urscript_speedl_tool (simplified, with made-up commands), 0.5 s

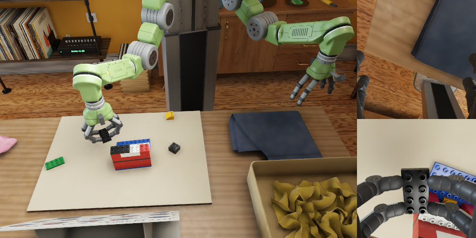R -280 733 657, -1 100 0, 88 1 47, 26, tips 19 -22 130, 18 20 130, -18 20 130, -18 -21 130. L 485 681 806, 0 100 0, -91 0 -42, 126, tips 18 74 147, 18 -74 147, -18 -74 147, -18 74 147. Base. Camera 824, -2 71 71, 100 2 0

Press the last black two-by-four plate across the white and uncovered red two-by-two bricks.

right: speedl(in_tool([-0.141, 0.089, -0.075, 0.00, 0.01, -1.49]), a=5)
right: rq_move(233)
right: set_thumb([0.000, 0.000, 0.000])
right: set_index([0.000, 0.000, 0.000])
right: set_middle([0.000, 0.000, 0.000])
right: set_ring([0.000, 0.000, 0.000])
left: speedl(in_tool([0.000, -0.001, 0.000, 0.00, 0.00, 0.00]), a=5)
left: rq_move(0)
left: set_thumb([0.000, 0.000, 0.000])
left: set_index([0.000, 0.000, 0.000])
left: set_middle([0.000, 0.000, 0.000])
left: set_ring([0.000, 0.000, 0.000])
set_base([0.000, 0.000, 0.000])
